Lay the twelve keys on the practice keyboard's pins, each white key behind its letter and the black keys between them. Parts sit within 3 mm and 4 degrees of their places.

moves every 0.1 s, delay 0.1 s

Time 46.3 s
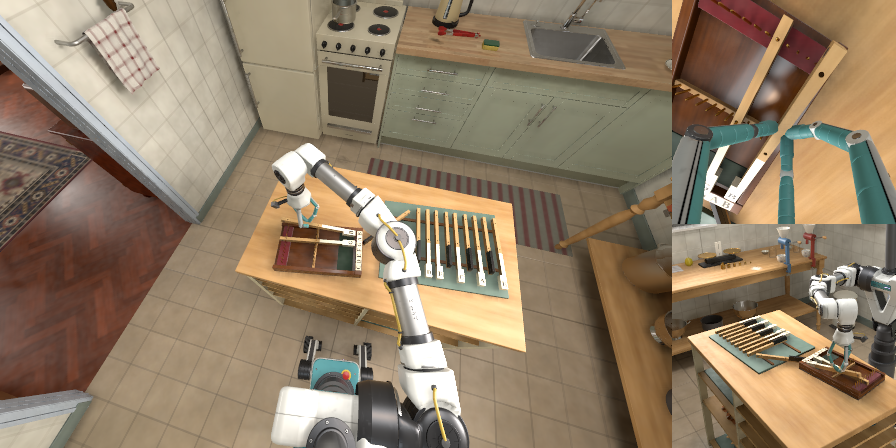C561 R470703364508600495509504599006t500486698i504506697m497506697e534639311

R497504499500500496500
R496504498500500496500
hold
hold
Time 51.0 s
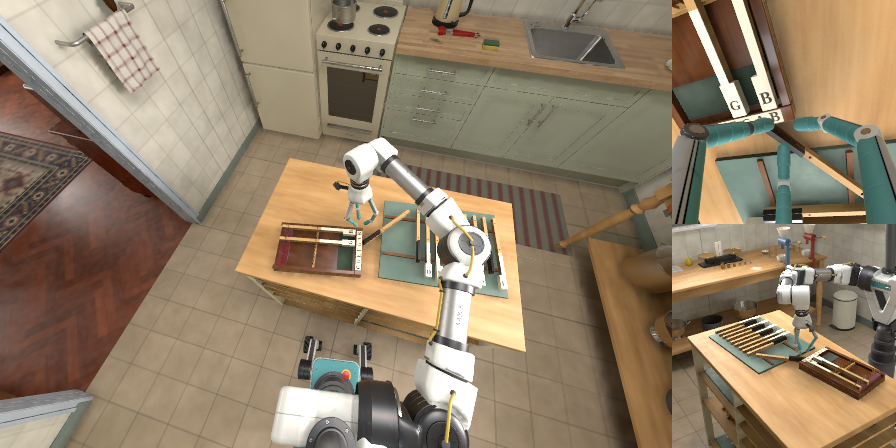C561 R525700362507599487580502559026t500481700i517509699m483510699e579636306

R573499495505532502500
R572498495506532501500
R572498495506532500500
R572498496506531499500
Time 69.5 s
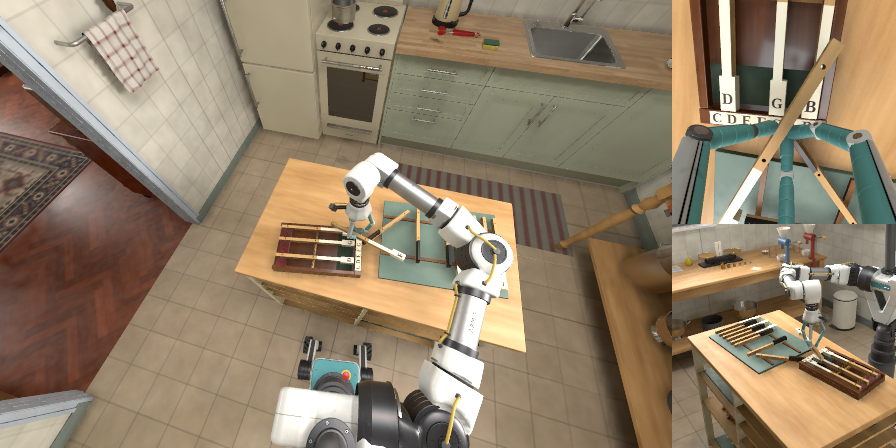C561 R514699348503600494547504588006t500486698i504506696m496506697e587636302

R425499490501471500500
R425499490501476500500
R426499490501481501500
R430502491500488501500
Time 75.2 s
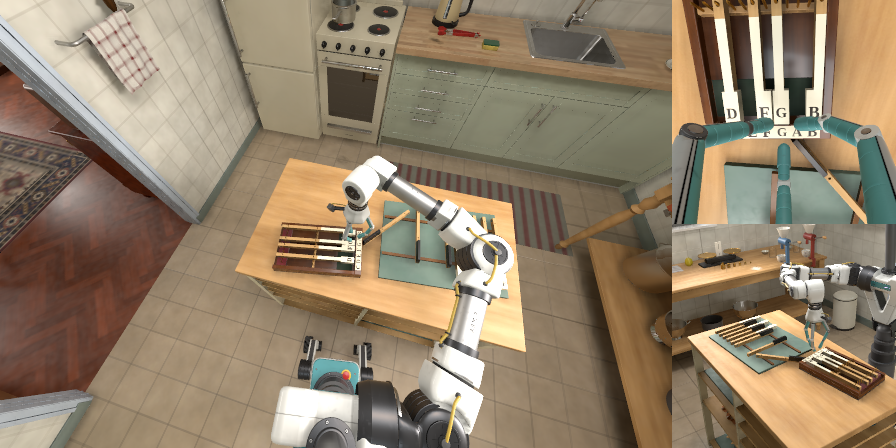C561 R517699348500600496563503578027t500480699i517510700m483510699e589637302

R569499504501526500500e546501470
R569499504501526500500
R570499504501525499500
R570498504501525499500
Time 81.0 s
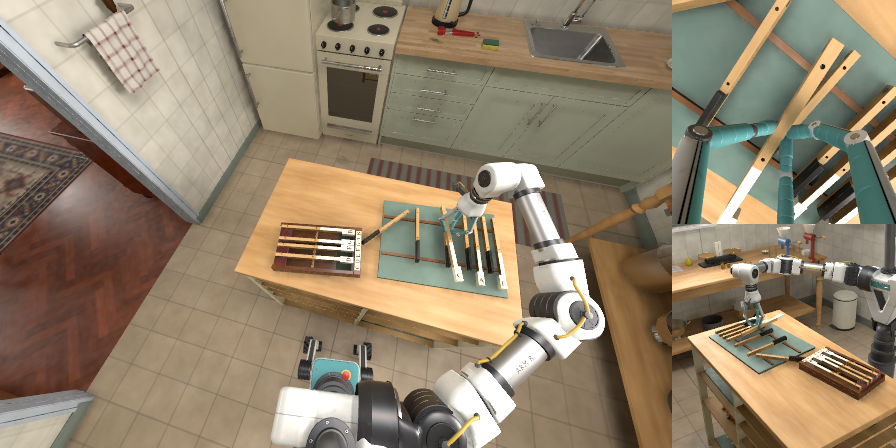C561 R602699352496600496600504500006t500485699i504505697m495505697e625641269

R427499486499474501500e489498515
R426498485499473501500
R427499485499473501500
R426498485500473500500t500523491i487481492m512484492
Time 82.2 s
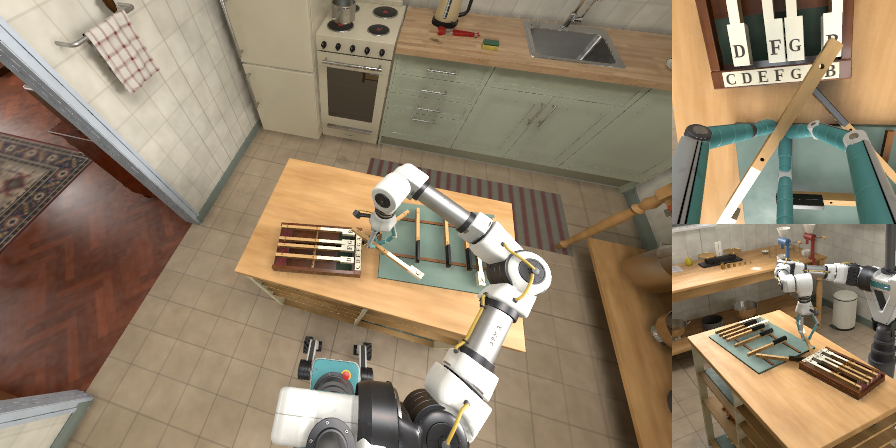C561 R532699339502600494561504579006t500484699i504504698m495504697e603637292

R427499485500473501500
R427499485500474501500e449496525
R427499485500475501500i491480493m510484494e446496523
R427499484500478500500
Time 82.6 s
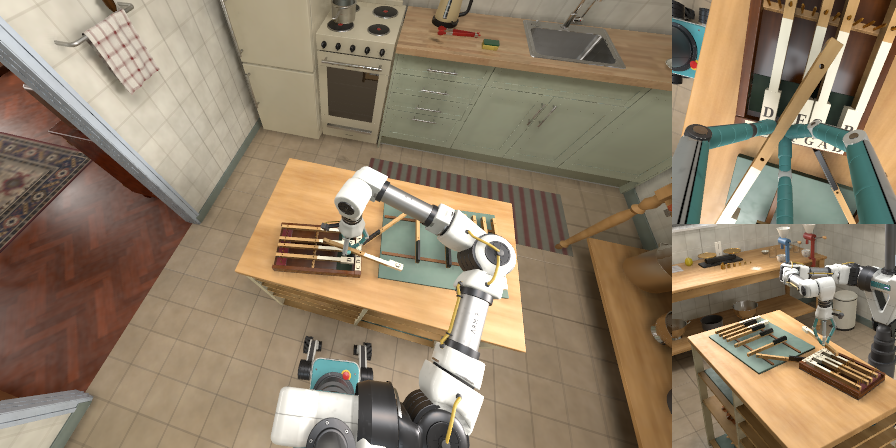C561 R508699334503600494535504594006t500484699i504504698m495504697e586636302

R426499484500482500500
R427500485500486500500t500522492i480487489m518488490
R432502486
R439506487500495501500
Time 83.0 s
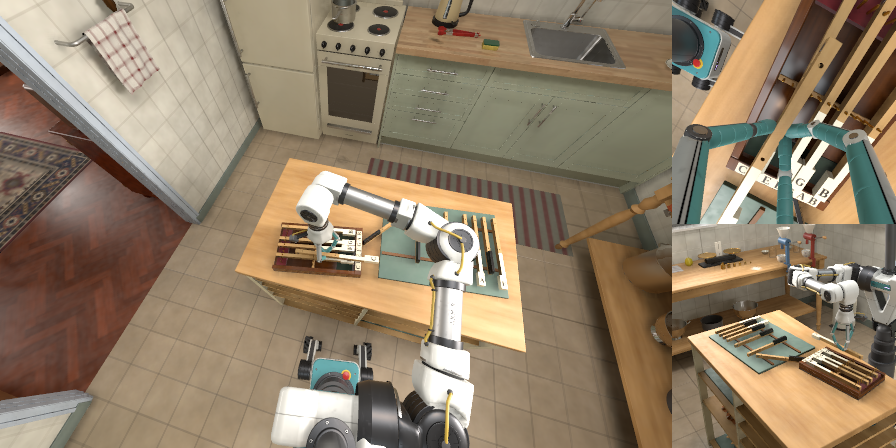C561 R482699329505600495511505599006t500485699i504505698m496505697e561635310

R453510490
R467513493
R482512496
R492508497501500500500
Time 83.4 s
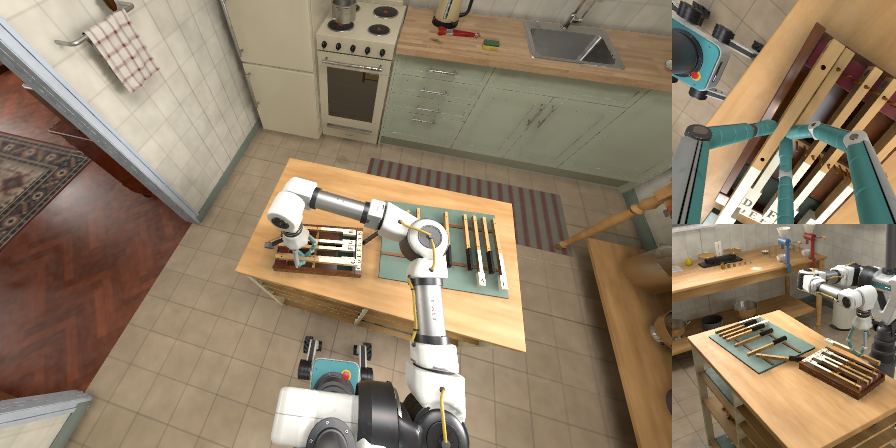C561 R468702326504600495508505600006t500485699i503505698m495505697e552636312

R497504498i481485489
hold
hold
hold
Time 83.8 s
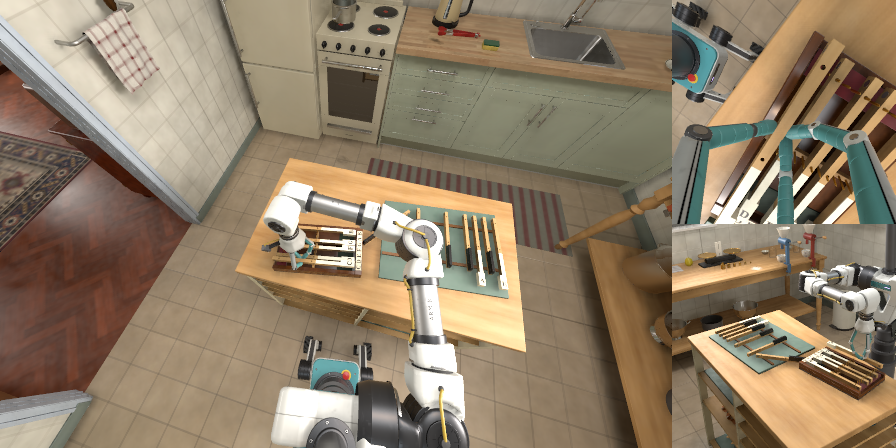C561 R467704326504600495508504600006t500485699i503505698m495505697e550637312

hold
hold
Ri482484489
R500500499
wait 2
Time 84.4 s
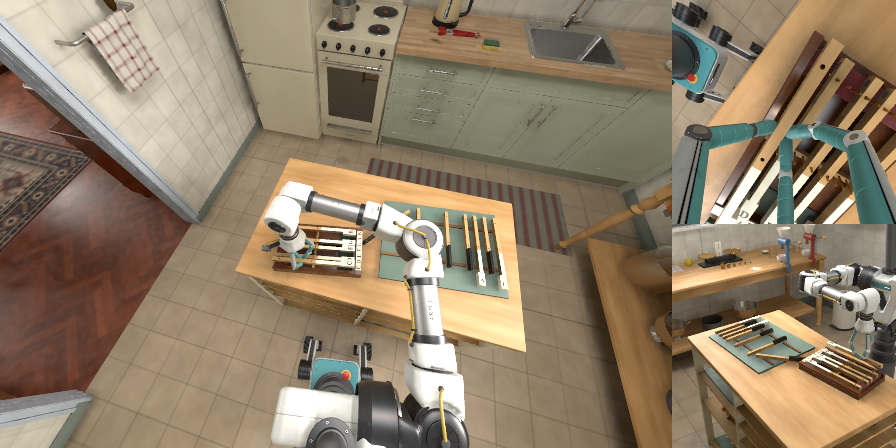C561 R467705326504600495508504600006t500485699i504505698m496505697e551637312

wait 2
R499500500
R499501500
R499503501501499499500
R499504500
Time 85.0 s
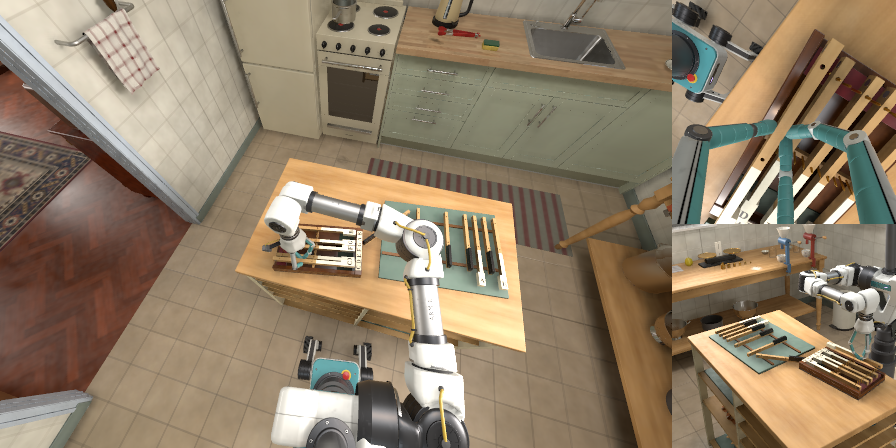C561 R467705326504600495508504600006t500485699i504505698m496505697e551638312

R499505500
R499505499
R499506499
R499506498
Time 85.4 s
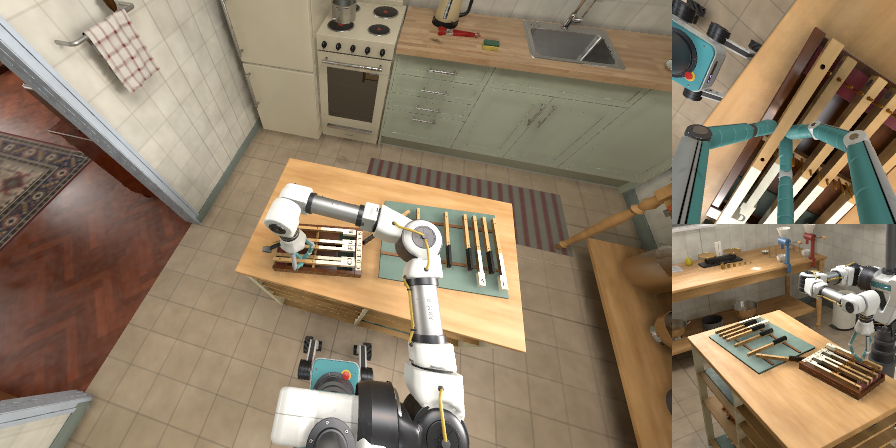C561 R467707326505600496508503600006t500485699i504505698m496505697e550638312

R499506498i483483489
R499505498
R499504499
R499504499
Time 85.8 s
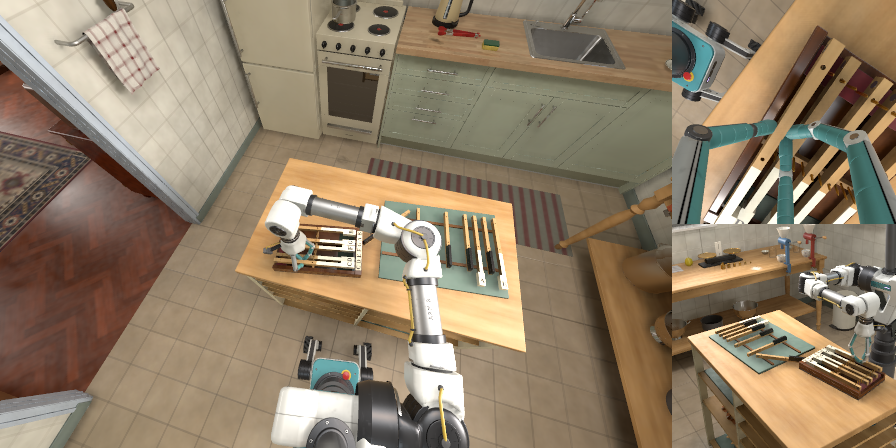C561 R467709326505600496508503600006t500485699i504505697m496505697e550640312

R499505499
R499505499
R499506499
R499506500
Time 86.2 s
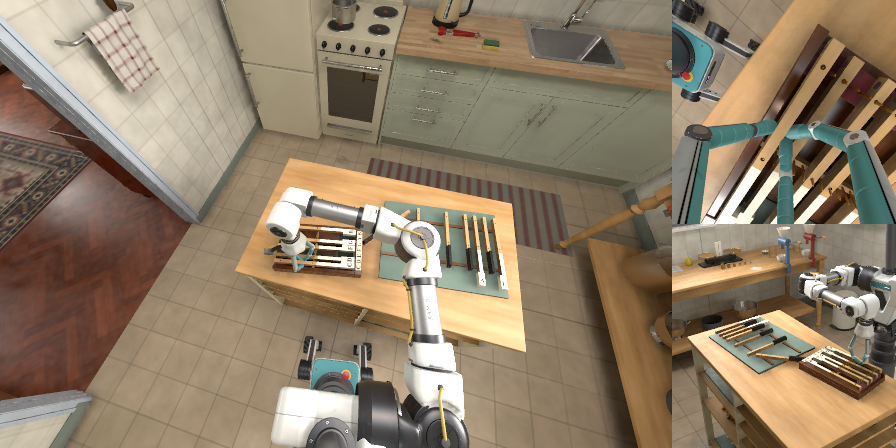C561 R467711326505600496508503600006t500485699i504505697m496505697e550640312

R499505500
R499504500
R499503499
hold
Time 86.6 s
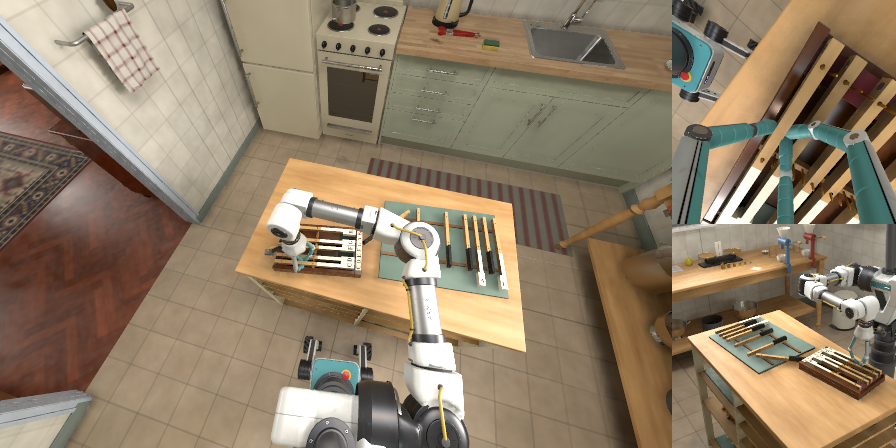C561 R467713327505600496508503600006t500485699i504505697m496505697e550641312

hold
hold
hold
Rt500511497i491491496m509494496
R499500499t500499500i500500501m500500501
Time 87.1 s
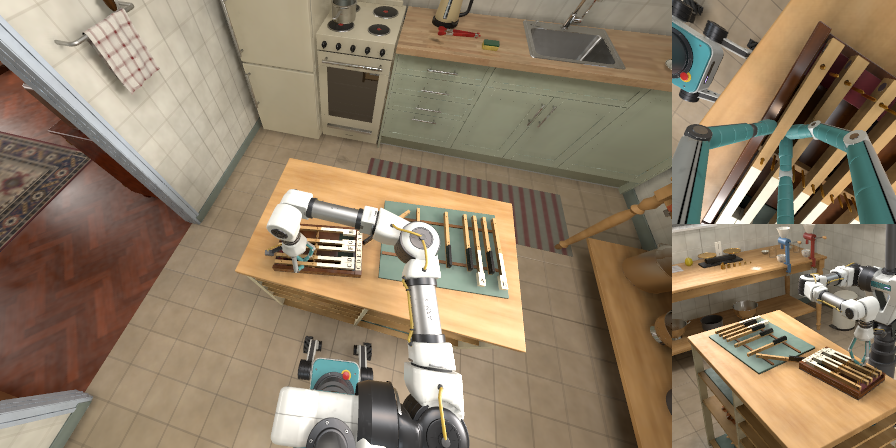C561 R467713326505600496508503600006t500485699i504505698m496505697e550642312

Ri501500500m499500500
R499499499t500499500i501501500m499500500
R499498499t500499499i502501499m499501499
R499495499t500501499i500499499m501499499
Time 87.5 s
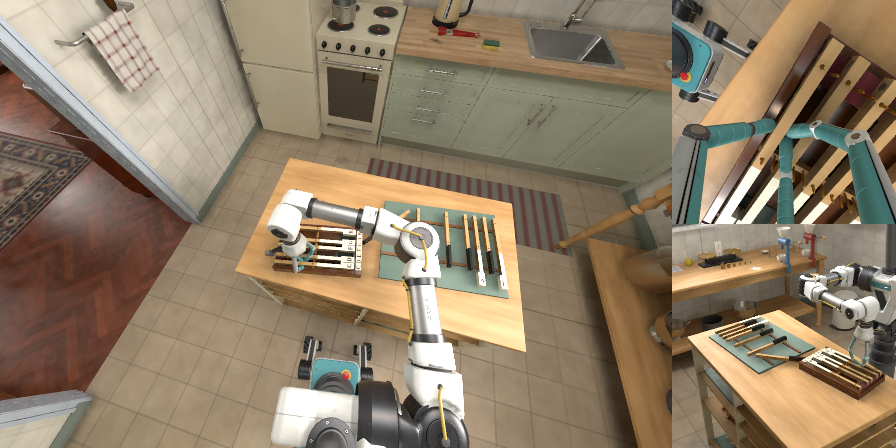C561 R467713326505600496508503600011t500482699i505506698m494506698e550642313

R499485499t500497500i503501500m498501500
R500475499i503501500m497501500
R503469500500501500500t500496501i510504501m492503501
R509469501500502500500t500499500i508503501m492503501
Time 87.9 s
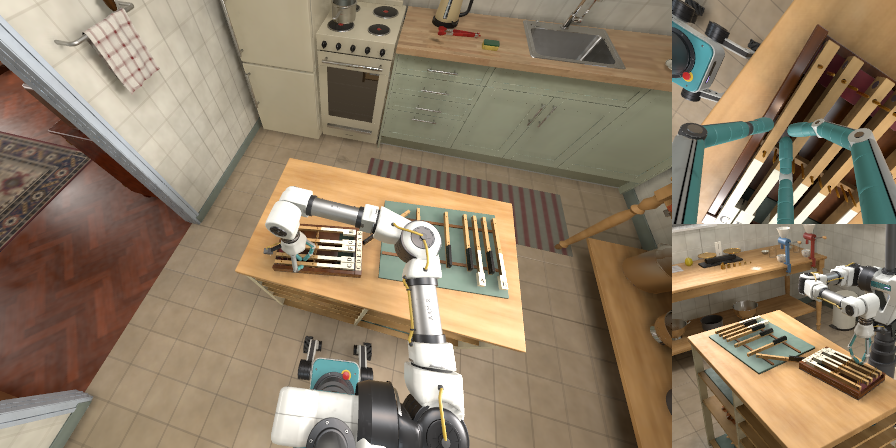C561 R467709326505600496508503600016t500479699i509508698m491507698e550640312

R520474502500505500500t500501500i506502501
R531480504500507500500m496501501
R546486506500511500500i502500501
R558491508500514500500e555497490
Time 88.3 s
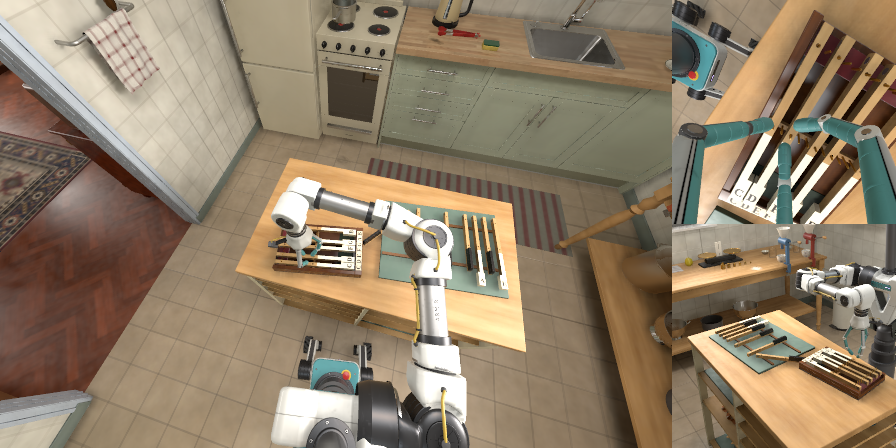C561 R474701328505600496513503599026t500480699i516510699m484510699e556636311

R567496509501518501500e565498485
R571498509501521500500
R573499509501523500500
R573499510500524500500
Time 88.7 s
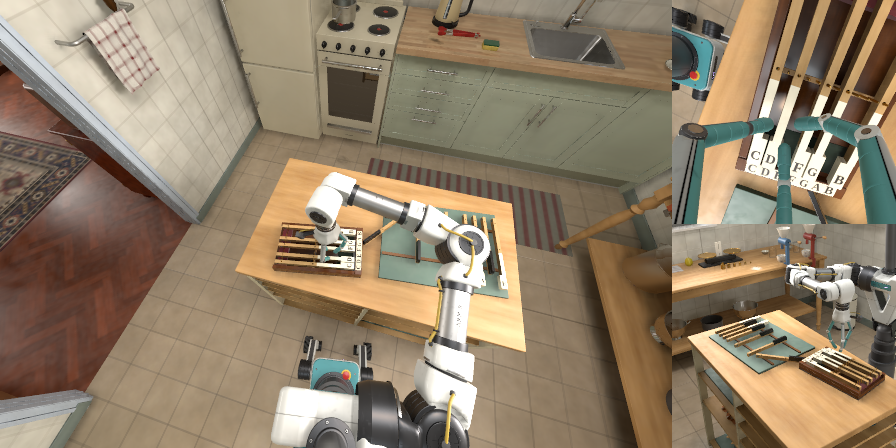C561 R498699331503600496536502593027t500480699i517510700m483510699e580635305

R573499510500524500500
R573499510500524500500
R573499509501524500500
R573499510501524499500e550504465
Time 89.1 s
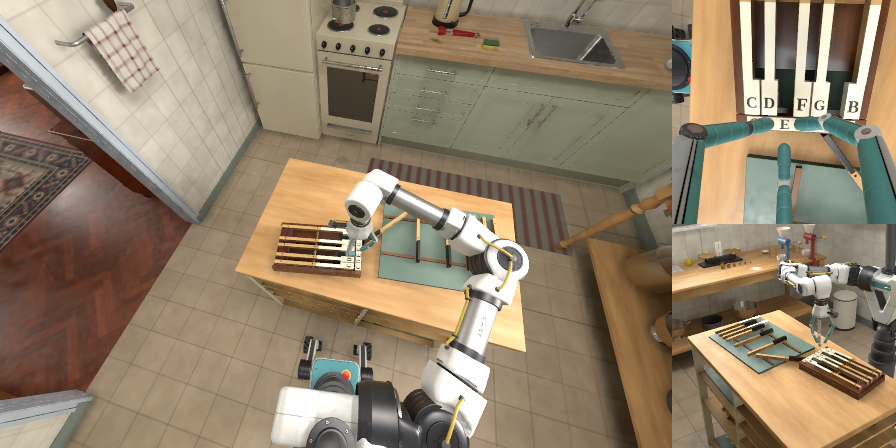C561 R519699334501600496557503582027t500480699i517510700m483510699e595637298

R573499510501524499500e546503464
R572499510501524499500e542502463
R572498510501524500500
R573498510501524500500
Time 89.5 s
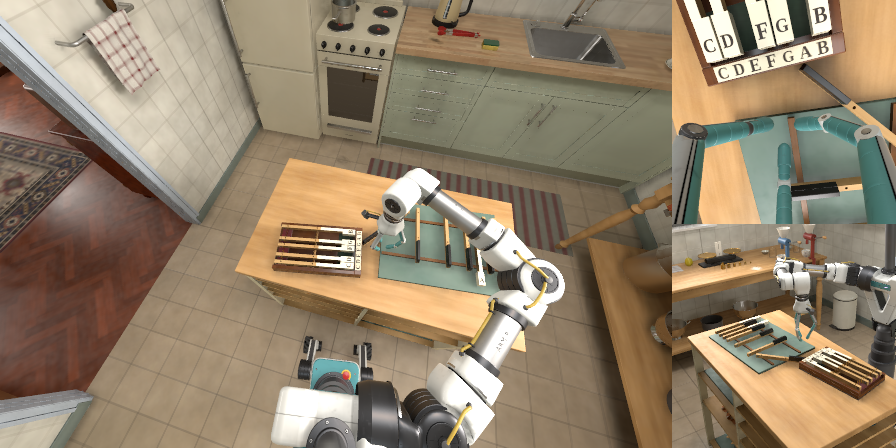C561 R543700338500600497577502563027t500480699i517510700m483510699e610638286

R573498510501524499500
R573499509501524499500
R573499509501524499500
R573499509501524499500
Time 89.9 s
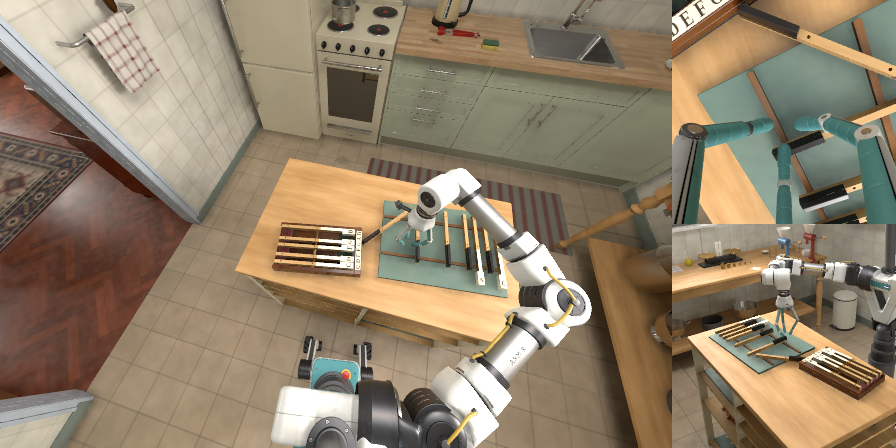C561 R570700342499600498593502537027t500480699i517510700m483510699e623640273

R573499510501524499500
R572498510501524499500e514501478
R572498510501524499500
R573498510501523499500
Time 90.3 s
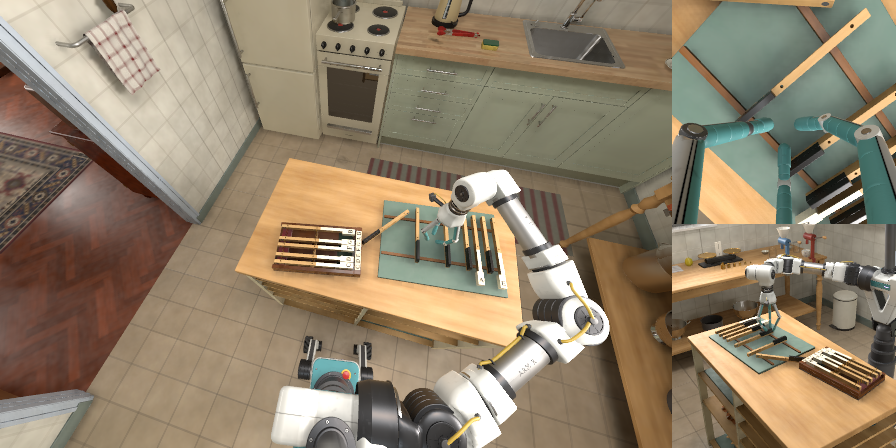C561 R591700345499600499599501514027t500480699i517510700m483510699e627641266

R573498510501520499500
R573499509501517499500
R571499509501513498500
R569501509500510499500
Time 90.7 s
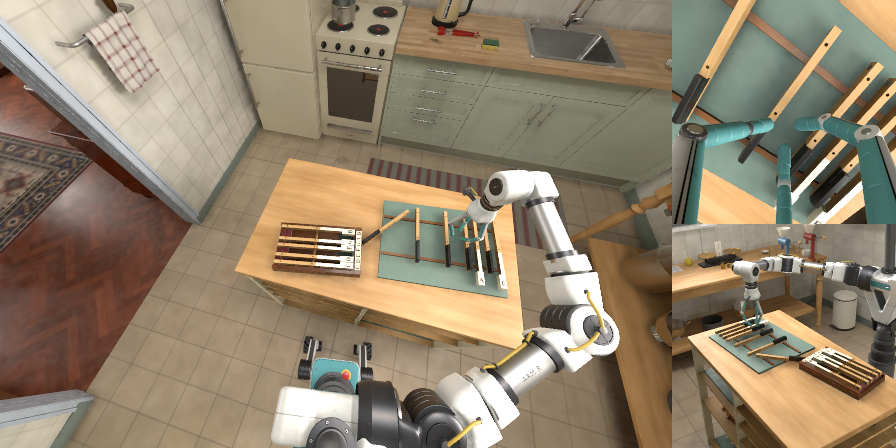C561 R615699349499600500600501491027t500480699i517510700m483510699e629641262

R562504508500507499500
R552508506
R537513504
R524515503
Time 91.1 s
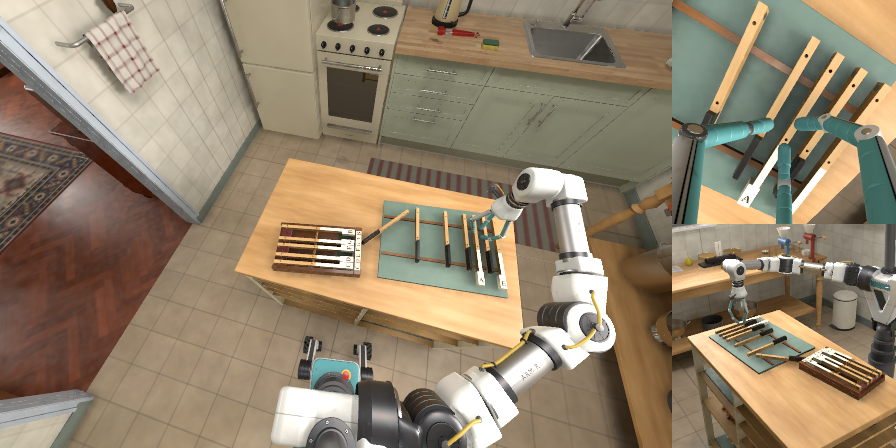C561 R635701352499600499599501483027t500480699i517510700m483510699e628642263

R512514501
R504509500
hold
R499500499
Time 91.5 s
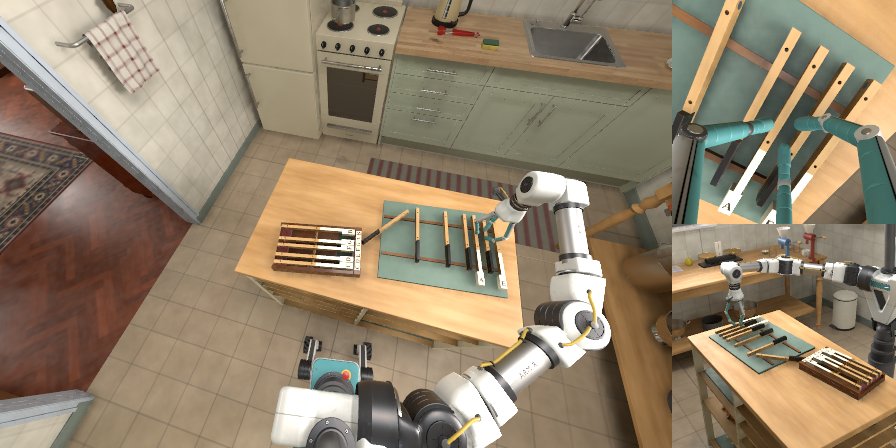C561 R640706352500600500599500483027t500480699i517510700m483510699e628644264

hold
hold
R499505499
R498512499
R498520498
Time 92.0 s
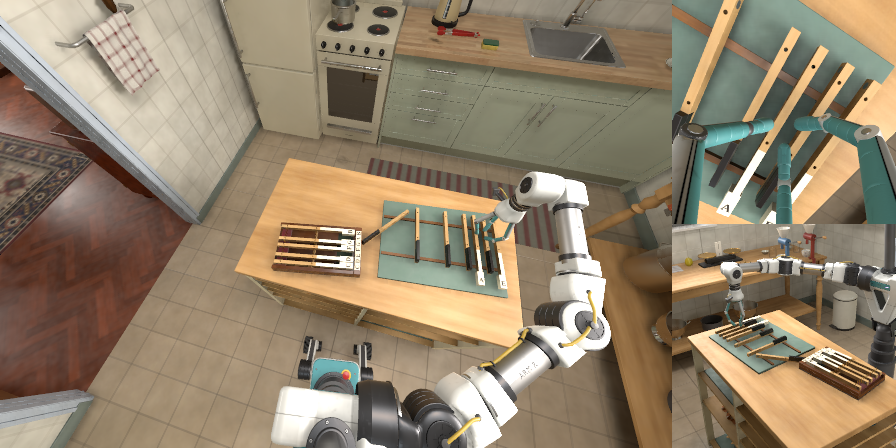C561 R640707353500600500599500483027t500480699i517510700m483510699e628645264

R499524498
R499522498e500507501
R499518499
hold
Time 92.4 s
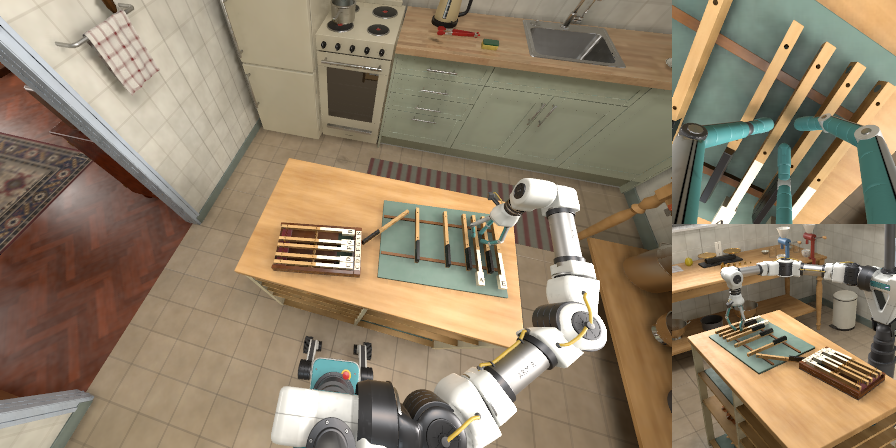C561 R640714352500600500599500483027t500480699i517510700m483510699e629647263

hold
R498500499
Rt500502501i497498500m501499501
Rt500504501i495497500m503498501
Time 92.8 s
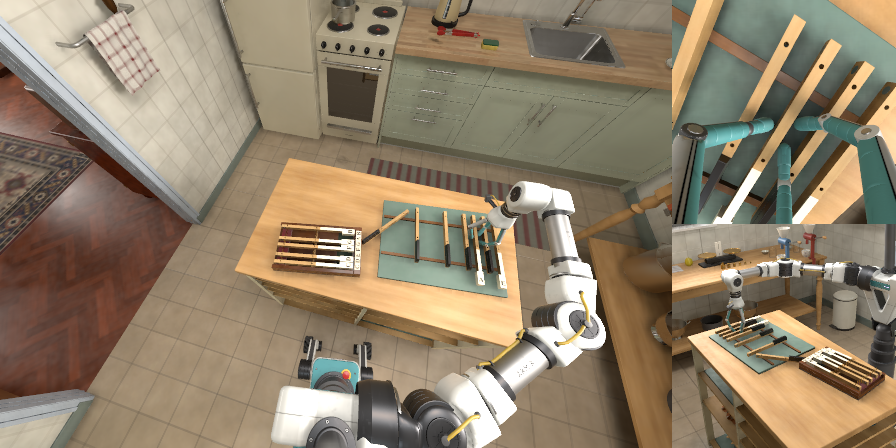C561 R640717353500600500599500483027t500480699i517510700m483510699e629648263

Rt500505500m504498500
Rt500506500i495497500m505497500
Rt500505498i496497498m505497498
Rt500512496i487492495m513492495
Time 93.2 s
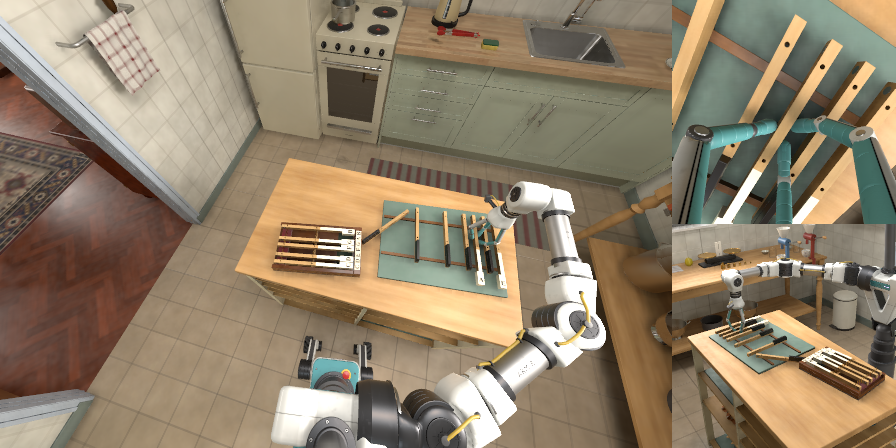C561 R640717353500600500599500483018t500485700i512508700m487508700e629648263

Rt500518492i479487490m521487490
Rt500521492i479485490m520486490
R499496499t500523491i484484491m515485492
R499485499499500501500i485484492
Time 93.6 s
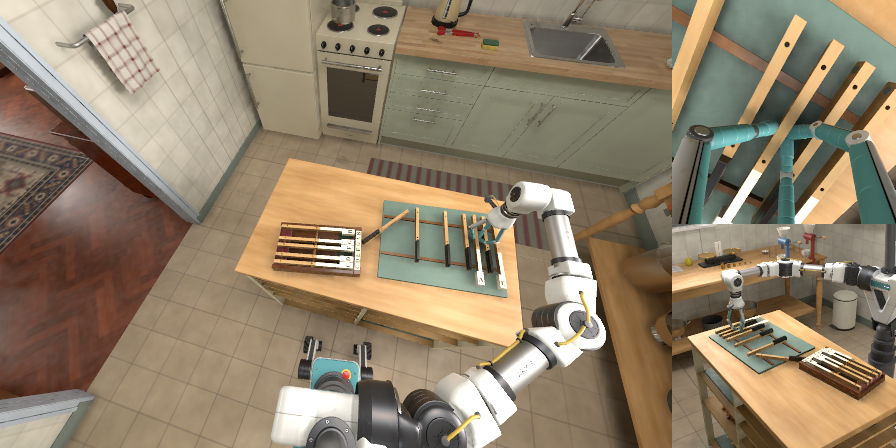C561 R640717353500600500599500483007t500487699i504507697m495507697e629648263

R499472500497500503500t500521492i486483491m514484492
R497463500497500504500i486482492m514483492
R494462500497499503500
R487467499i487482492m513483492
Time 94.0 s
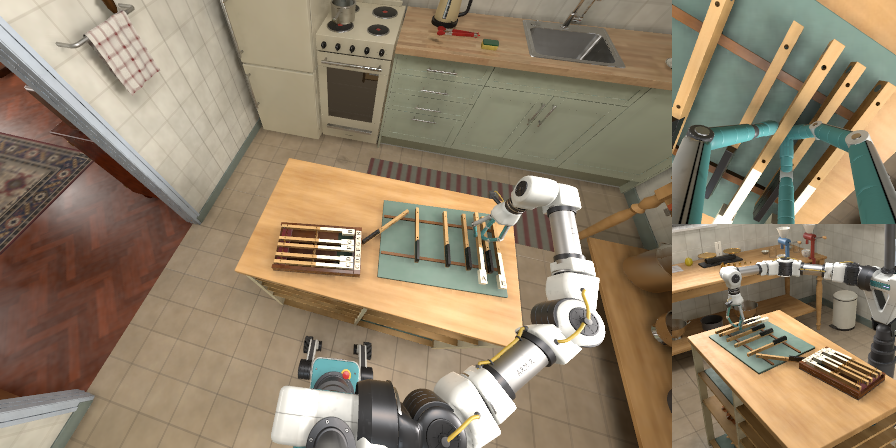C561 R640711353497600498599502483006t500487699i504506697m495506697e627645266

R478472499499497501500
R465478499499495500500i488481492m512483493
R455484500500491500500
R443490500500487500500i489481492m511482493
